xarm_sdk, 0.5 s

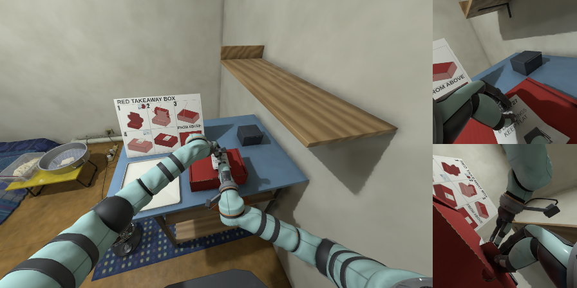R 510 -121 902, 76 -14 -63, 64 -1 77, 1, tips 13 30 104, 16 43 105, 4 44 104. L 579 -127 893, -6 -42 -91, -99 17 -1, 14, tips 13 -25 104, 18 -53 105, 4 -50 103. Base. Head -11 36. Camera 137 -17 1387, 72 -15 -68, -19 -98 2
right.set_servo_cartesian([510.1, -121.2, 901.6, 129.5, 4.9, 83.5])
right.set_gripper_position(13)
right.move_thumb(13.1, 29.7, 104.5)
right.move_index(16.5, 43.3, 104.9)
right.move_middle(3.9, 43.9, 104.4)
left.set_servo_cartesian([578.9, -127.2, 893.2, -179.4, -24.9, -100.2])
left.set_gripper_position(145)
left.move_thumb(12.9, -25.2, 104.3)
left.move_index(17.8, -53.1, 105.4)
left.move_middle(3.7, -49.9, 102.5)
base.move(0.0, 0.0, 0.0)
head.move(-10.7, 36.1)

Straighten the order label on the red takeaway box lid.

right.set_servo_cartesian([491.7, -120.8, 905.3, 129.5, 4.9, 83.5])
right.set_gripper_position(281)
right.move_thumb(12.2, 16.3, 104.1)
right.move_index(17.5, 55.8, 105.8)
right.move_middle(3.9, 55.4, 104.8)
left.set_servo_cartesian([578.1, -126.0, 884.3, -180.2, -24.8, -99.7])
left.set_gripper_position(206)
left.move_thumb(13.0, -25.1, 104.4)
left.move_index(17.3, -52.4, 105.0)
left.move_middle(1.7, -60.8, 109.5)
base.move(-0.1, 0.2, 0.0)
